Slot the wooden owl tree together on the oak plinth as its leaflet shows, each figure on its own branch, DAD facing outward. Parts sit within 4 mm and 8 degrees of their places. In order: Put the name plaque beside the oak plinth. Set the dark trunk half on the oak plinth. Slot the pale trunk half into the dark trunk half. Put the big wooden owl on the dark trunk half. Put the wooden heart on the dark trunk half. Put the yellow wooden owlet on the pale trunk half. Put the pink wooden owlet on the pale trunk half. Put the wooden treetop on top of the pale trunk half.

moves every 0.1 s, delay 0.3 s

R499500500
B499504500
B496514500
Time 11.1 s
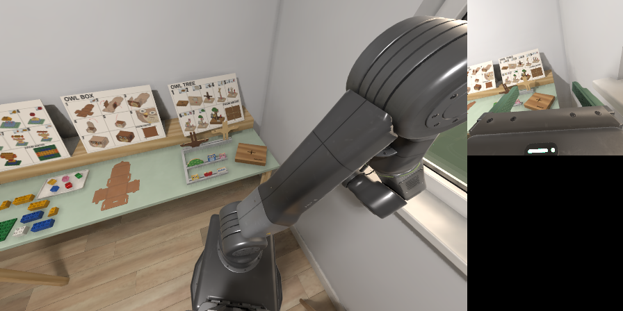C547 R578600356465507593593515534110e550514296

B492527500
B489539500
B486549500
B484556500
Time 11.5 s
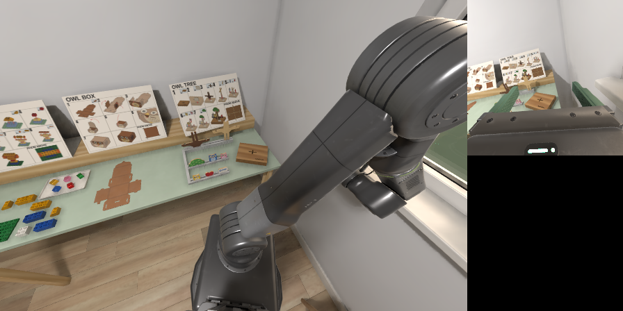C547 R577600356464507593593515534110e551514296

B484559501
B484558501
B485554500
B486548500
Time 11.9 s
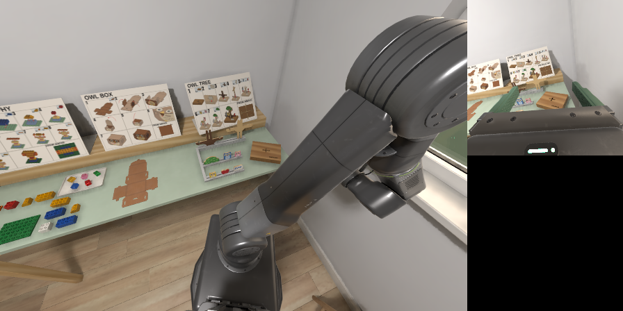C547 R577600356464507593593515534110e553514297

B489538500
B493526500
R501500501 B497513500
hold
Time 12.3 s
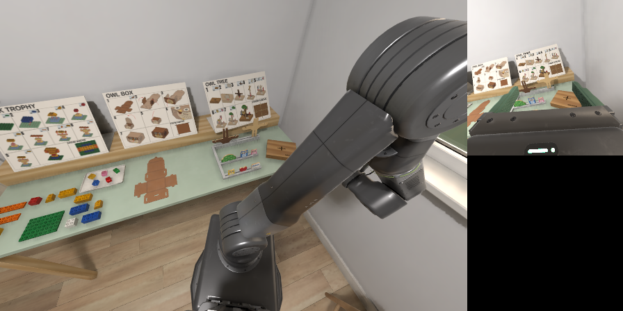C547 R578600356465507593593515534110e553514297

hold
hold
hold
R495500502498498499460
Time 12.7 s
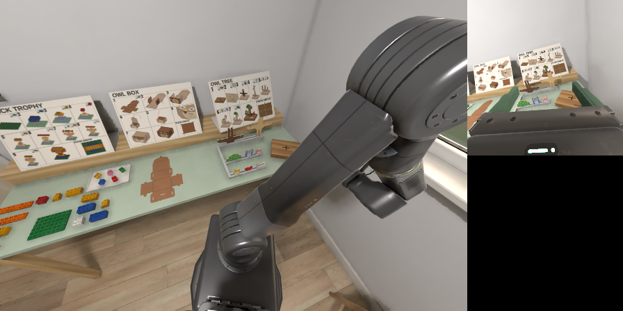C547 R578600356465507593593515534110e550514296

R493501504495495498460
R490503506491491496460
R487505508489489495460
R486506509488488494460
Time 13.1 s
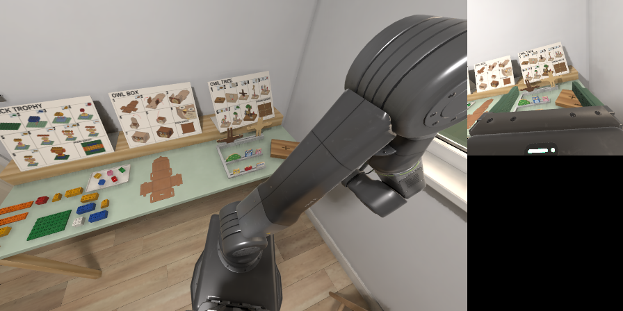C547 R577600357463509592592515536110e550514297

R485508508488488493460
R485508508488487492500
R486509508488487492500
R487509508489487492500
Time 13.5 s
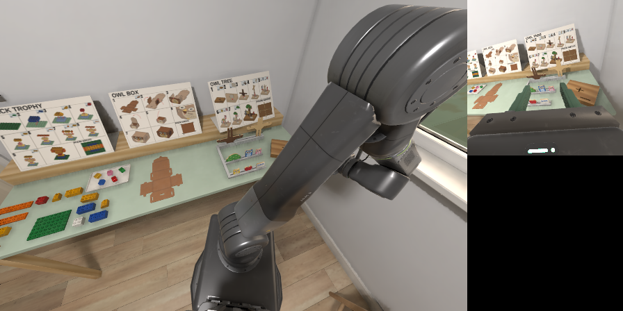C547 R572602360449527582586515548049e545512300

R487510507490487491500
R487510507490488490500
R487511507490488490500
R487511507490487489500
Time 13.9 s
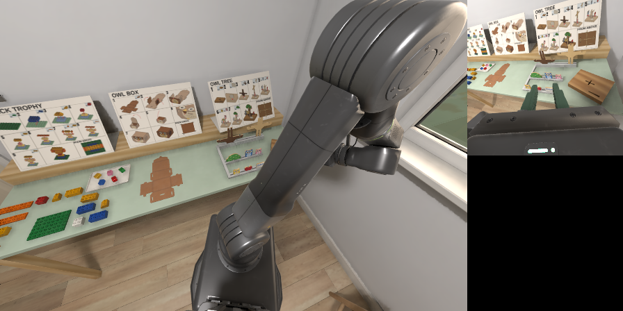C547 R566607363439546565577515562030e540511305

R488512507491487489500
R488511508492487489500
R489512507492487488500
R489512507493488488500
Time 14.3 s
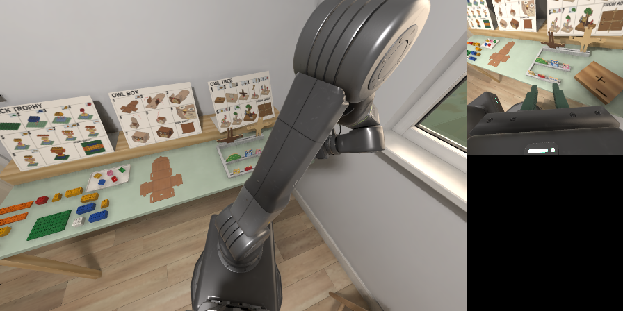C547 R561612366438564545566513574030e536511309

R489513507494488488500
R489513507494487487500
R490513507494487487500
R490513508495488487500
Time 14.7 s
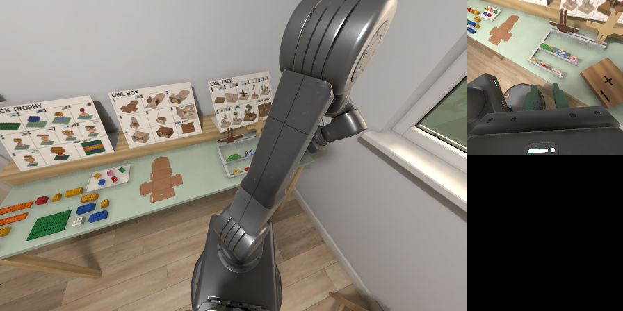C547 R557617369443578525554512584030e531510314

R491513508496488487500
R491513508497487486500
R491514508497487486500
R491514508498487486500
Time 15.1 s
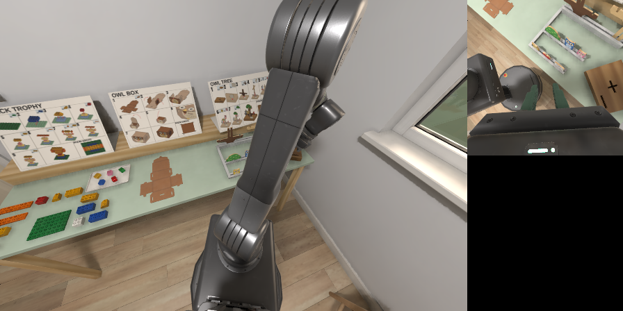C547 R553623373456590508539510592030e527511318

R492514509499487486500
R492514509499488486500
R492514510500488486500
R492514509501487486500
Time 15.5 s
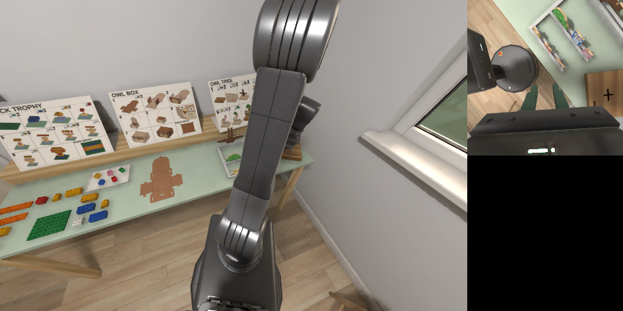C547 R549629377475597498522508597030e522511322

R492515510501487486500
R491516510502488487500
R492516511503488487500
R493516511503487486500
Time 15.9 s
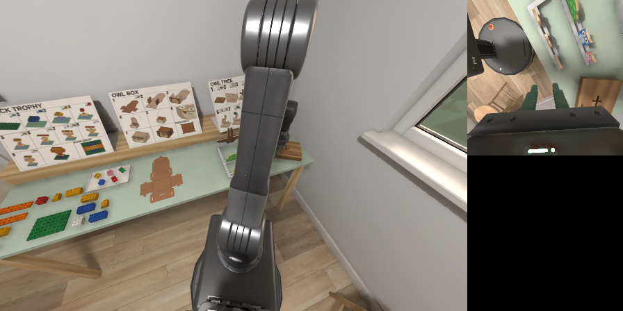C547 R546636381497600495504505600030e516512326

R492517511503487486500
R492518511504487487500
R492520511505488487500
R493521510505490489500
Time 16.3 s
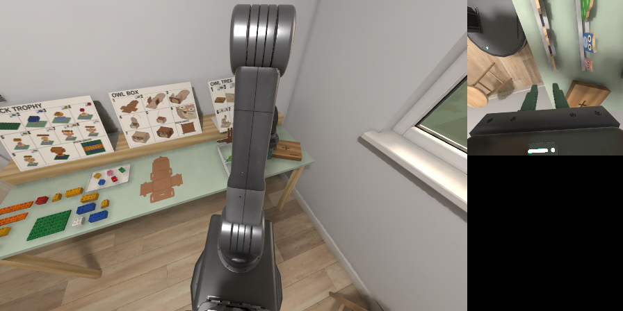C547 R543643386518598499486503599030e511514332

R494521508504492492500
R497518504503495496500
R499514500
R501508499
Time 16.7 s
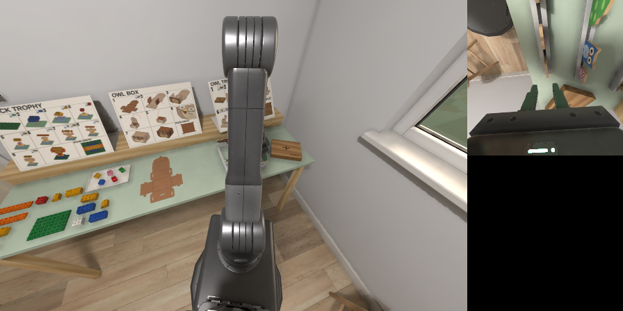C547 R540652391534594509470501595030e507518341

R501504499
hold
R500499499
hold
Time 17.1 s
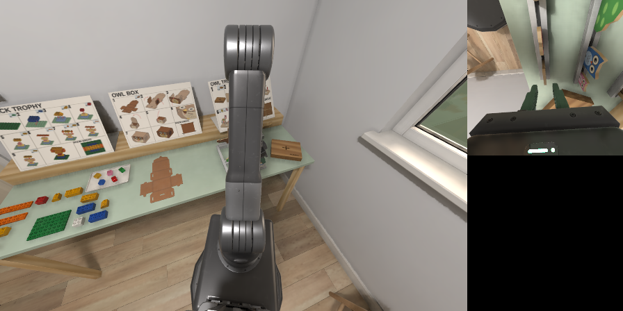C547 R539658392536593512467500594030e507521347

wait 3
R500499499
hold
hold
R499506499
R499513499
R499517499
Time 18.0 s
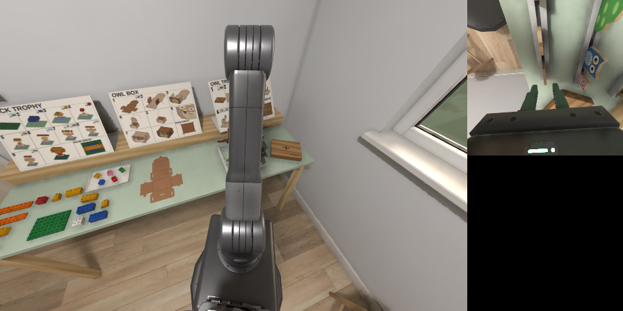C547 R539658392536593512467500594030e507521347

R499518499
R499515499
R500511499
hold
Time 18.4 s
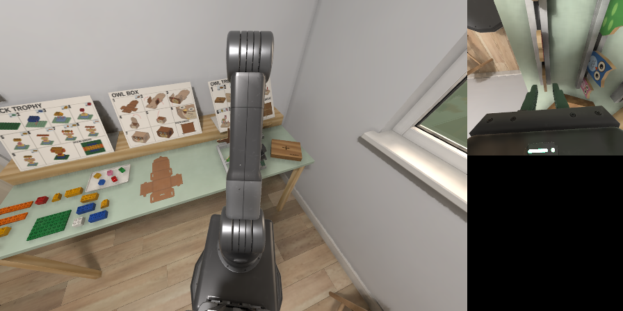C547 R539663392536593512467500594030e508524351

R500501499
hold
R500500499500500500470
hold
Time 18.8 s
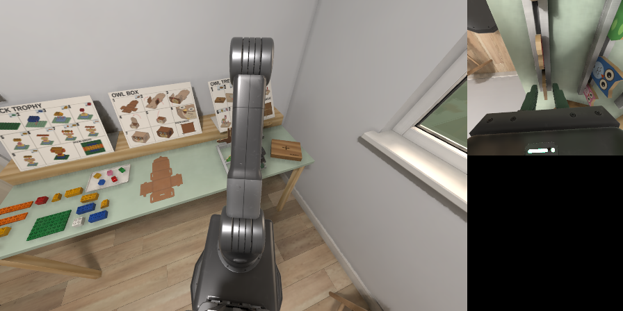C547 R539667392536593512467500594030e510528356

R500499499
hold
hold
hold
R500495499
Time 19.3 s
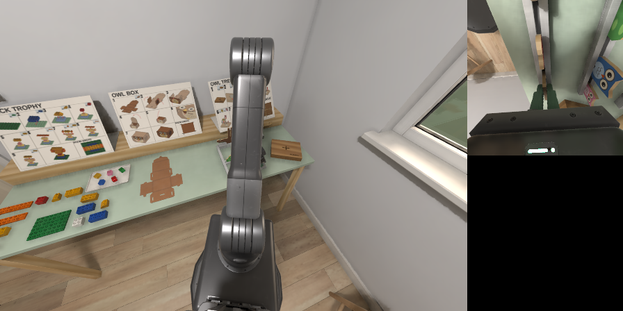C547 R539668392536593512467500594005e510528356

R500487499
R505479501500502500500
R514475504500504500500
R526475509499507499500
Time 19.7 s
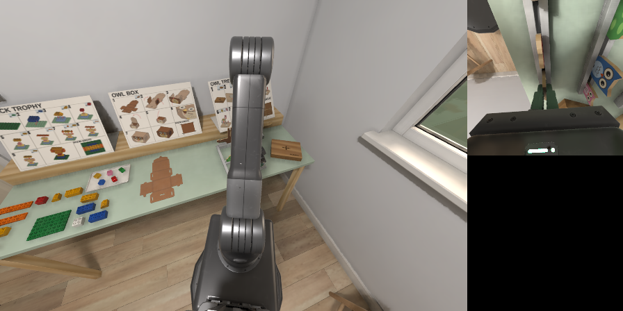C547 R539666392536593512467500594005e510527355

R539477513498511499500
R546480516498514499500
R549483516498514499500
R550487517497514499500
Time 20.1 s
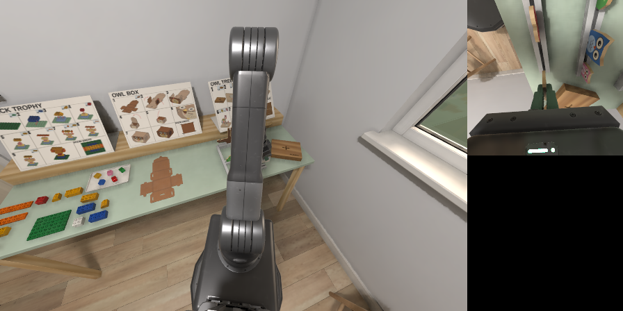C547 R547656395537593509474501597005e510522348

R551490517497515499500
R551493517498515499500
R550496517498514499500
R543502515498513499500
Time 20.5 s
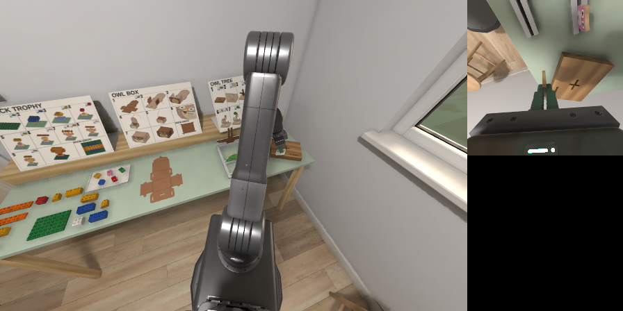C547 R568650402537593497495505600005e518524350

R532510511499510500500
R519514506500505500500
R507513502500502499500
R500509500
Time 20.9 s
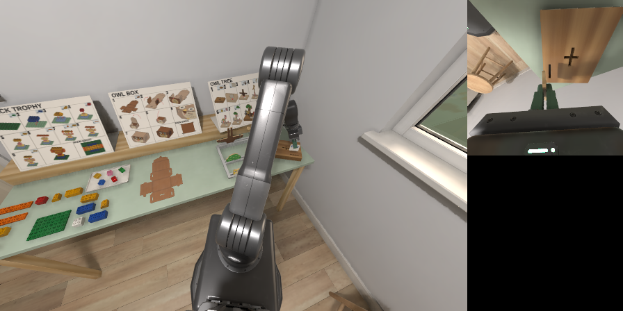C547 R587650409536592487516508598005e529533358

hold
hold
hold
hold
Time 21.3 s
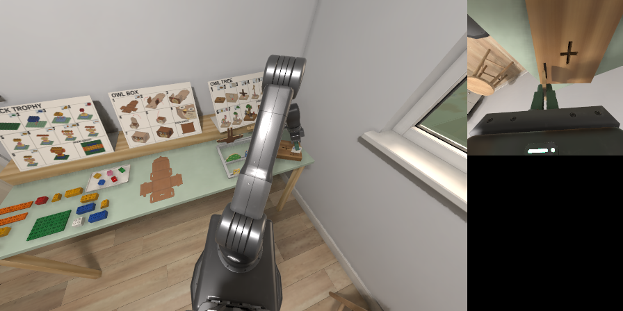C547 R591655410536592485519508598005e533539362

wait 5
R499506500
R499512500
R499512500
R499508499
R499505499
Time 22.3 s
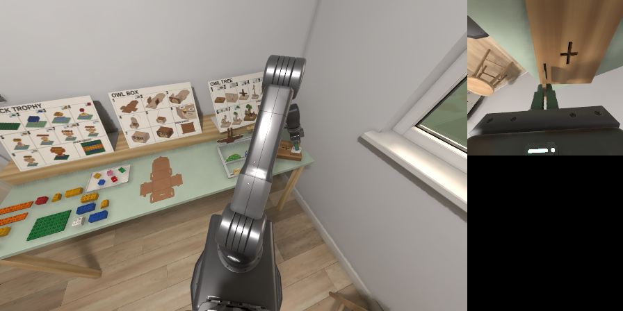C547 R591656410536592485519508598005e533539363

R499503499
R499502499
R500501499
R500500500
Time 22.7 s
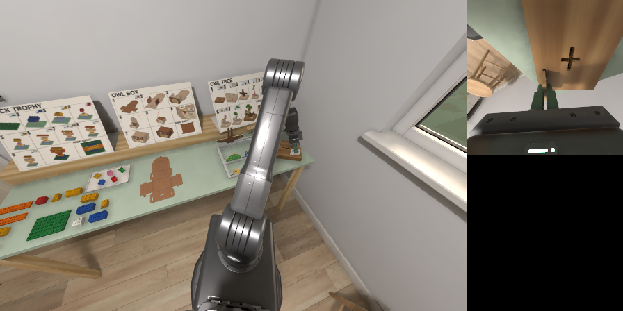C547 R591660410536592485519508598005e534541365

R500500501
hold
hold
R499501499503500500500
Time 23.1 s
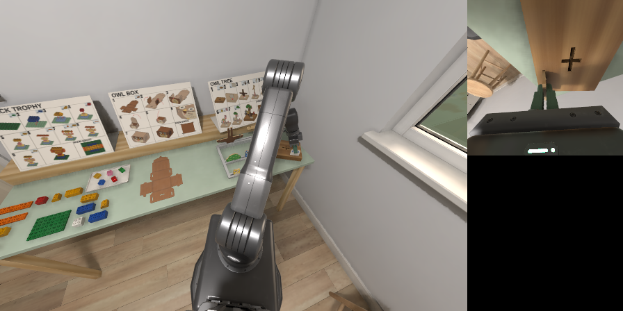C547 R591661410536592485519508598005e534542365

R499502498505500500500
hold
R499500499
hold
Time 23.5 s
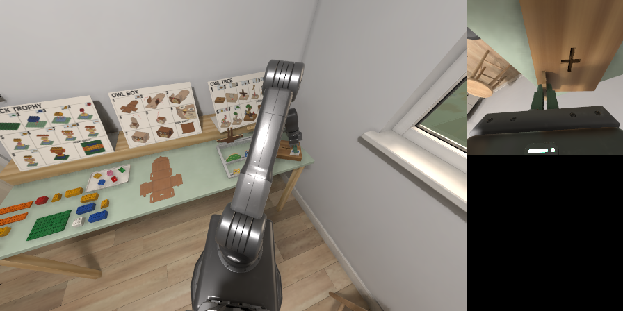C547 R591662410536592486519507598005e534542365

hold
R499501499502500500500
R499503498503500499500
R499505499503500499500
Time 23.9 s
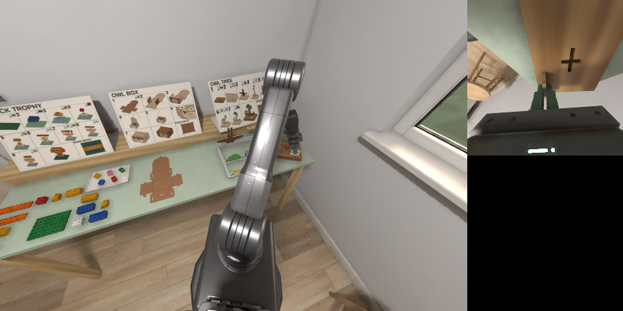C547 R591662410536593489519504598005e534541364

R499507499502500500525
hold
hold
hold
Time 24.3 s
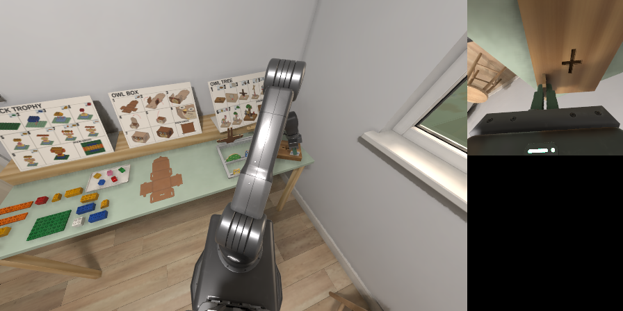C547 R591664410537593492519501598005e534541364

R500498499
R500489499
R499480500
R493475501500499499500
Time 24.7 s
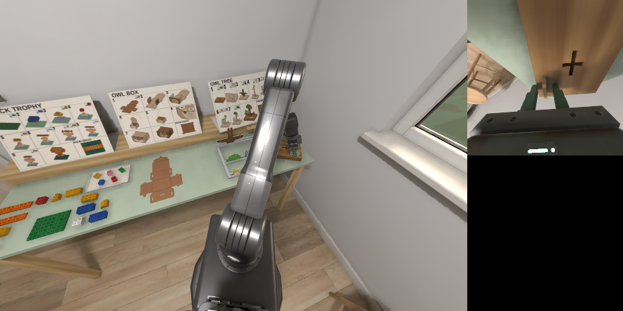C547 R591665410536593492519500598030e535542364

R485475503500498499500
R472475508500496500500
R461476512500494500500
R454477514500493499500
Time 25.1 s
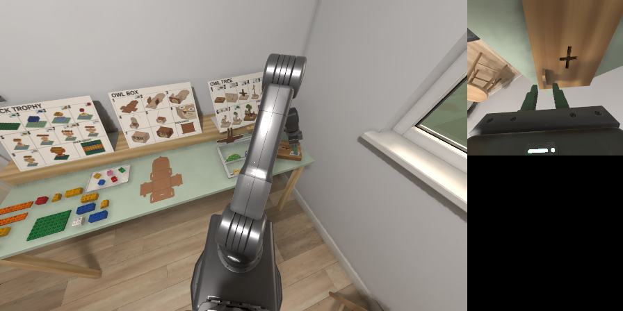C547 R589657410537593493518500598030e533538361

R452479514500492499500
R452481514500492500500
R451482514500492500500
R451482515500492500500
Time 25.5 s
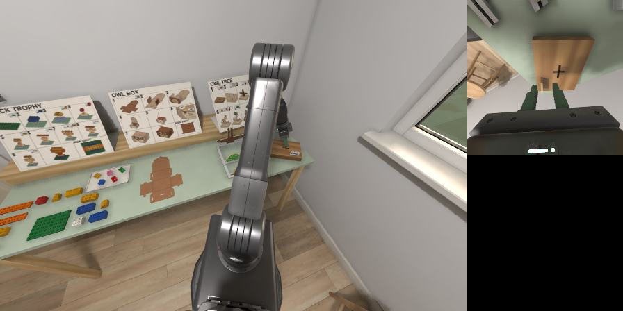C547 R572647416538592497509500600030e522531357

R450483515500492500500
R450485516500492500500
R450486515500492500500
R451486515500492500500
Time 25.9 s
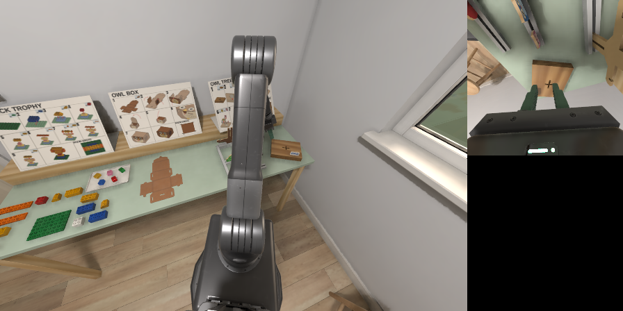C547 R551639423539592501497500600030e511527354

R450486515500492500500
R450488516500492500500
R450489516500492500500
R450491515501492500500
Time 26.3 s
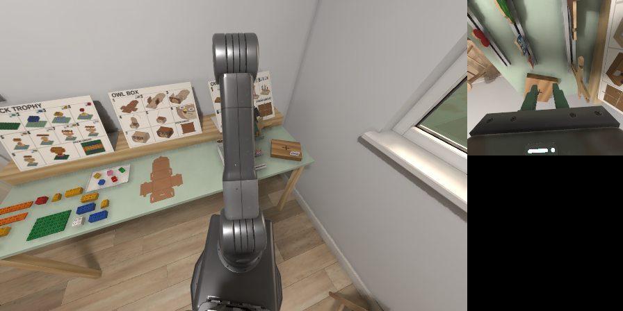C547 R529633430539592506485500599030e500525352

R451494514501492500500
R459500512500493500500
R471506509500495500500
R485510505
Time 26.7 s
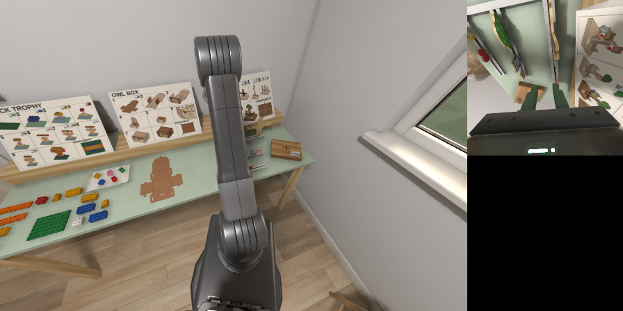C547 R507629437539592511473500596030e490526352

R495511501
R500507499
R501503499
hold
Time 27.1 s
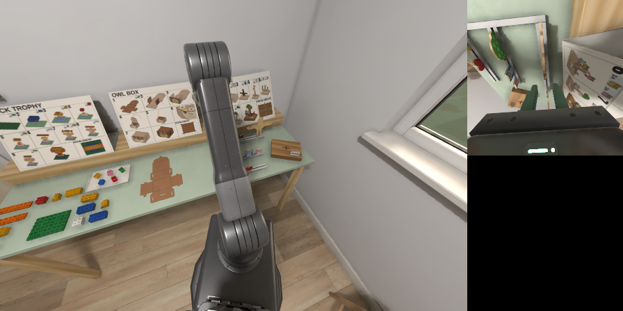C547 R496632440538591513467500594030e484530355

hold
hold
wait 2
R502499498
hold
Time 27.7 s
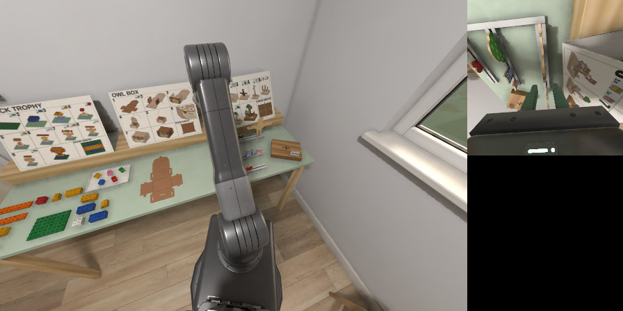C547 R496633440538591513467500594030e484531356

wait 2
R501506499
R501514498
R501519498
R501520499
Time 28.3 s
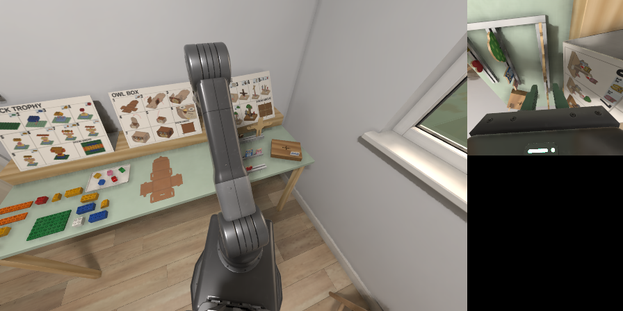C547 R497633440538591513467500594030e484530355

R501520500
R501520499
R501516499
R501511499
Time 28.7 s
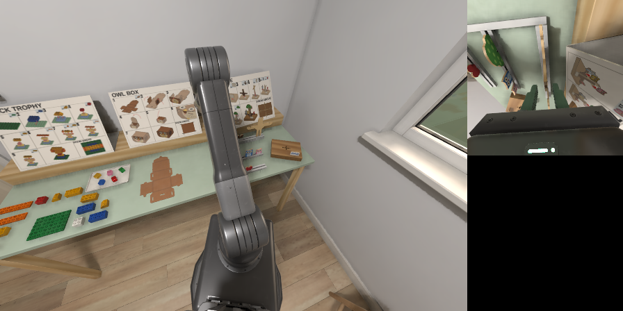C547 R497641440538591513467500594030e483533358

R500505499
hold
hold
R501499499500500500470
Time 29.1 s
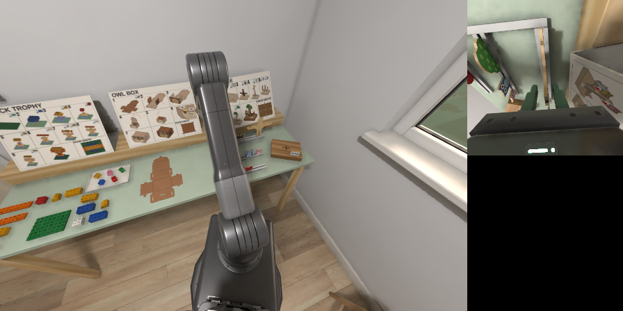C547 R497648440538591513467500594030e482537362

hold
hold
hold
hold
hold
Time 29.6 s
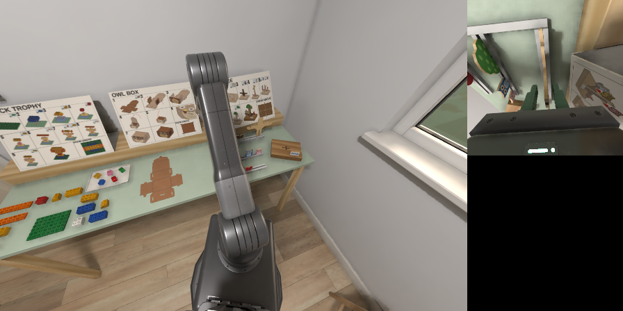C547 R497649440538591513467500594030e482537362

R501498498
R501491498
R501483498
R500479498
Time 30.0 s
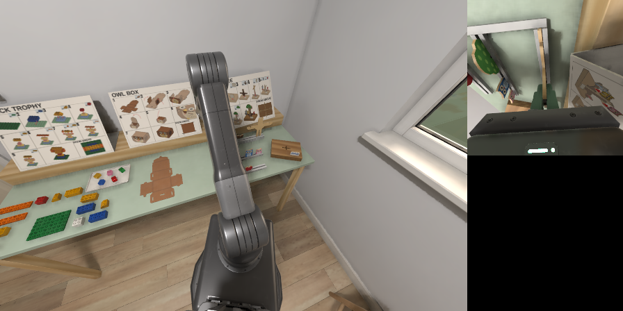C547 R497649440538591514467500594006e482537362

R501477499
R505469498
R510462498500502500500
R520460496500504500500
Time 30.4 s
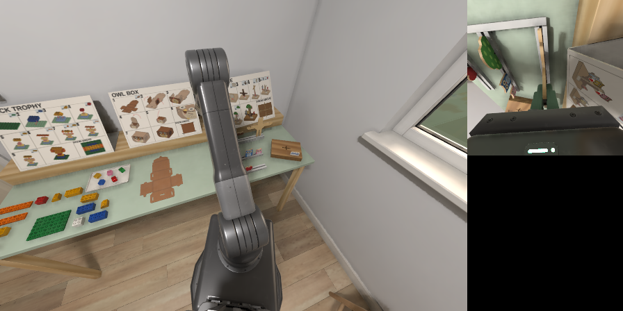C547 R497642440538591513467500594006e483534359

R530462495499505500500
R540468493499507499500
R545476492499508499500
R549484492499508499500
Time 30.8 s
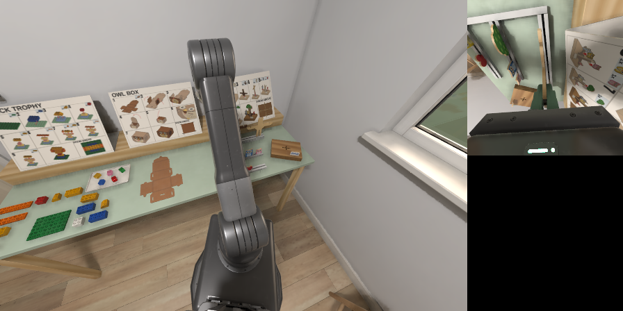C547 R503627439539592512471500596006e487528353

R550489492499509500500
R551494491498509500500
R551497491498509499500
R551501491499509499500
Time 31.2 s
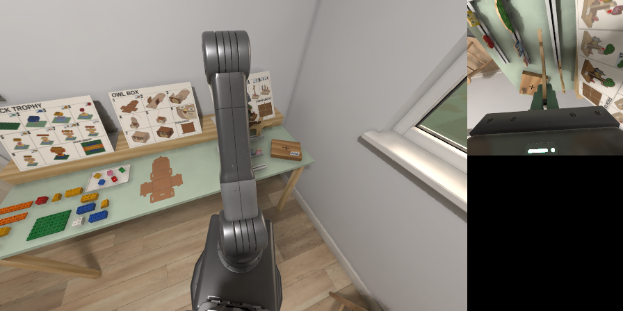C547 R523617436540591506482502598006e495524350

R550504491499509499500
R550506491499508500500
R550508491499508500500
R550510491499509500500
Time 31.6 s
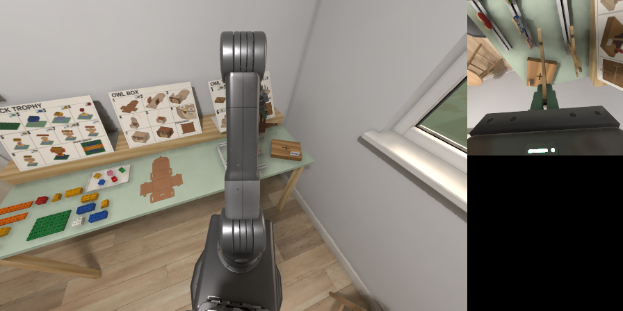C547 R545617432541591498496504600006e504525351

R548513492499509499500
R546515492499508499500
R543518492499507500500
R532519494499505500500
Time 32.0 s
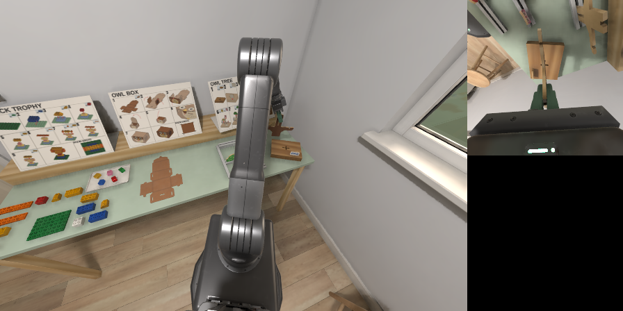C547 R566621429539591491509506599006e515528355

R520518496499504500500
R509515498
R502512499
R499506499
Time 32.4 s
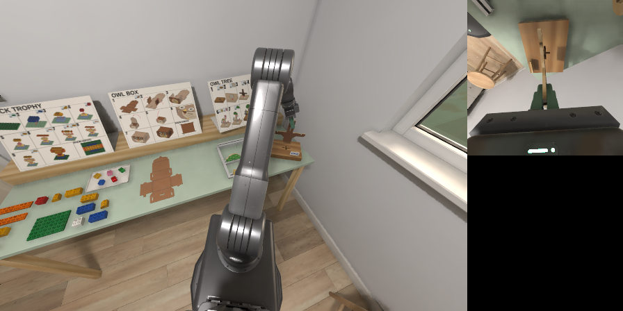C547 R583630426538591485518508598006e524534360

R499501499
hold
hold
hold
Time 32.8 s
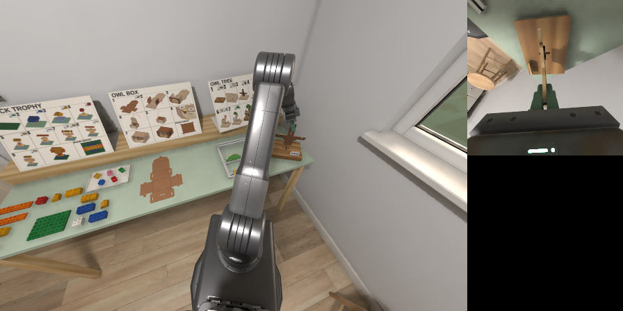C547 R584634426538591485519508598006e526537363

R499499499
R498499499
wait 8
R500508499
R500517499
R500518500
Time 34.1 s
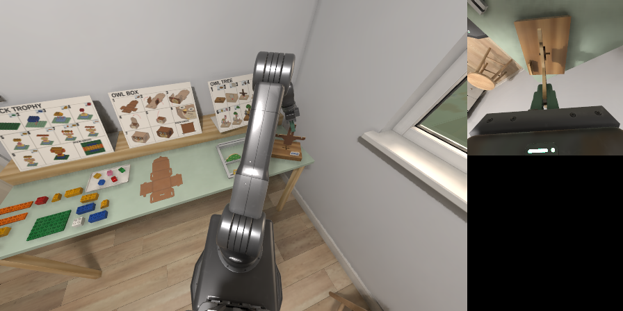C547 R584634426538591485519508598006e526537362

R500513499
R500508499
R500504499
R499502499
